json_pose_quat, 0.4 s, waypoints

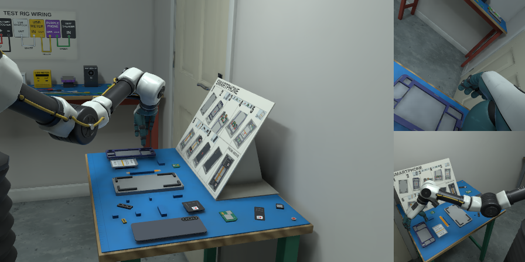R 686 -150 64, 1 1 -100, 77 63 1, 86, tips 15 -4 124, 21 98 125, 4 98 125, -12 98 122, -28 98 105. Base. Camera -452 -801 480, 89 35 -28, 38 -93 4
{"arm": {"position": [0.686, -0.150, 0.064], "rotation": [0.003, 0.428, 0.904, 0.006], "gripper": 0.086, "thumb": [0.015, -0.004, 0.124], "index": [0.021, 0.098, 0.125], "middle": [0.004, 0.098, 0.125], "ring": [-0.012, 0.098, 0.122], "little": [-0.028, 0.098, 0.105]}, "base": [0.000, 0.000, 0.000]}

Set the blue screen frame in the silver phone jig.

{"arm": {"position": [0.670, -0.144, 0.026], "rotation": [0.003, 0.429, 0.903, 0.006], "index": [0.021, 0.098, 0.126], "middle": [0.004, 0.097, 0.125], "ring": [-0.013, 0.098, 0.122], "little": [-0.028, 0.099, 0.106]}}
